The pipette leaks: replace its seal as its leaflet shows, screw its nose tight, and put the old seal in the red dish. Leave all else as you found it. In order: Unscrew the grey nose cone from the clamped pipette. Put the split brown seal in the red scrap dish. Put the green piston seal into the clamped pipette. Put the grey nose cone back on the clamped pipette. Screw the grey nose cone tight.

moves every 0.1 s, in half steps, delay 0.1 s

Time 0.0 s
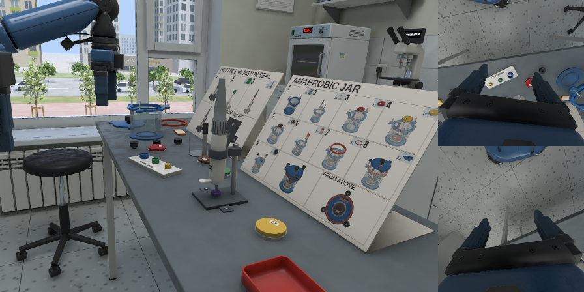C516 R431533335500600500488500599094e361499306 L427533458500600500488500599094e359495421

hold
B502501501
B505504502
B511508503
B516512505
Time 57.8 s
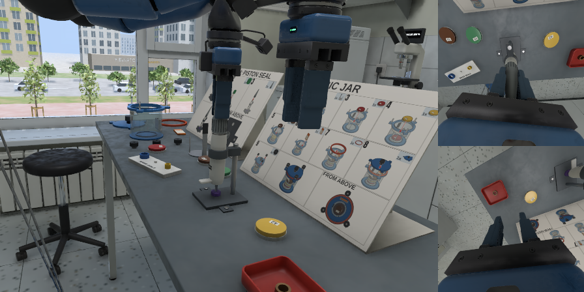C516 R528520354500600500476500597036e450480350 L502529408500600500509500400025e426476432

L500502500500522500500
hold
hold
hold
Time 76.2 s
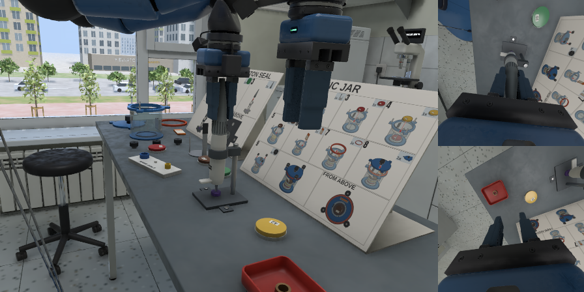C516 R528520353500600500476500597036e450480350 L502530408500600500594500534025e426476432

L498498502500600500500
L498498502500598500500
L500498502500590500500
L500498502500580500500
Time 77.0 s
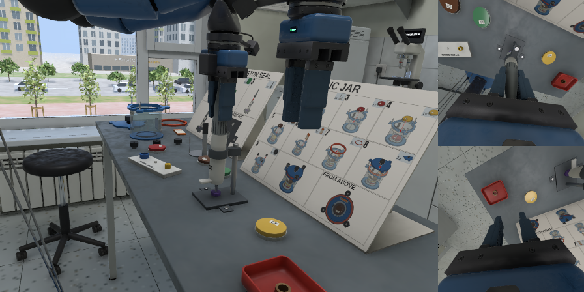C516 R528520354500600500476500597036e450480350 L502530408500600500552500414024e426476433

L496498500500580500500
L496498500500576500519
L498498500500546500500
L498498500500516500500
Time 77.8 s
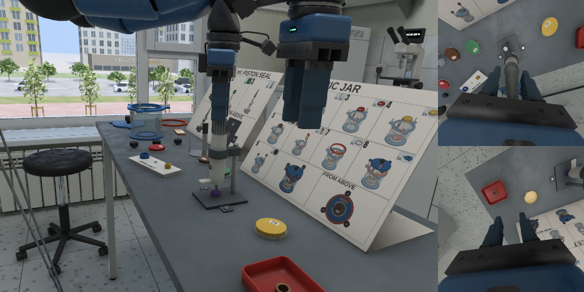C516 R528520354500600500476500597036e450480350 L501530408500600500490500401044e426476433

hold
L498484500500500500540
L500466500500500500540
L500444500500500500540
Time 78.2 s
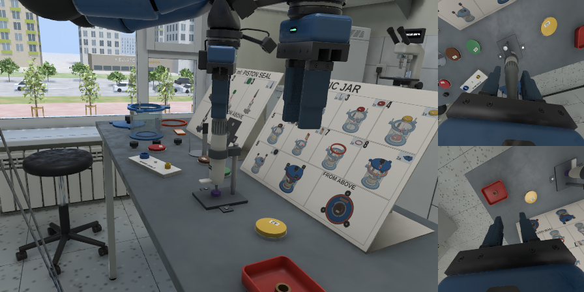C516 R528520354500600500476500597036e450480350 L501528408500600500490500401044e426476433

L500426500500498498540
L502422498499494494532
L500428500499488490500
L495440511499486490500
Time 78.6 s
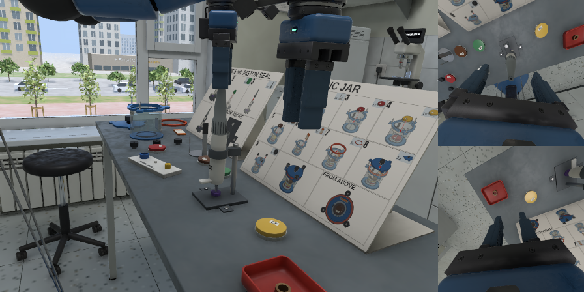C516 R528520354500600500476500597036e450480350 L502512408504600499493500400094e427475432

L491454523497486488500
L486472538496486486500
L480488551496486484500
L474496568496486484500
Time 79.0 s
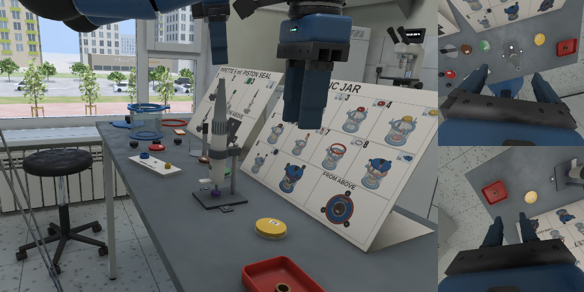C516 R528520353500600500476500597036e450480350 L499503414514599498504497400094e423479435

L467496577496488484500
L465498577497488488500
L468498570495486493500
L476500553495486493500
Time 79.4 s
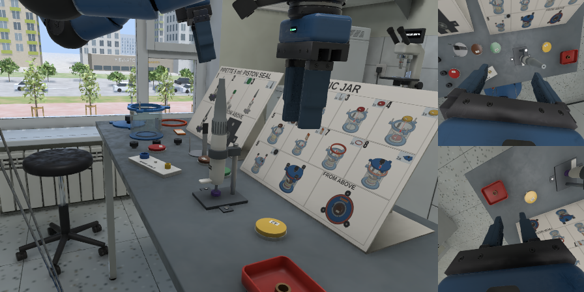C516 R528520354500600500476500597036e450480350 L492503430525597497514493401094e412488443

L486500534497488494500
L494500517500492496500
hold
hold
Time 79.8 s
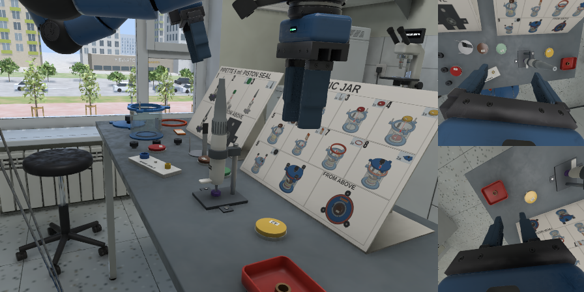C516 R528520354500600500476500597036e450480350 L489503437529596497521490403094e406491447

hold
hold
hold
hold
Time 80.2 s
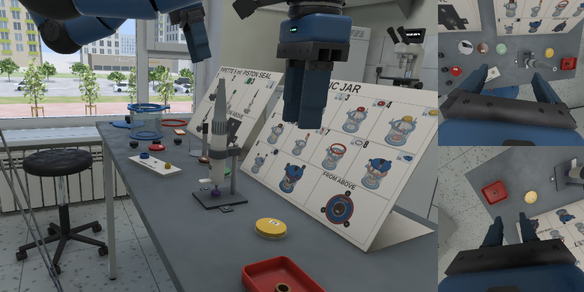C516 R528520354500600500476500597036e450480350 L489503437529596497521490403094e406491447

hold
hold
hold
hold
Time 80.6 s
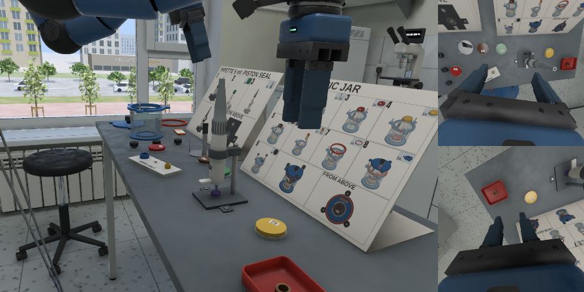C516 R528520354500600500476500597036e450480350 L489503437529596497521490403094e406491447

done
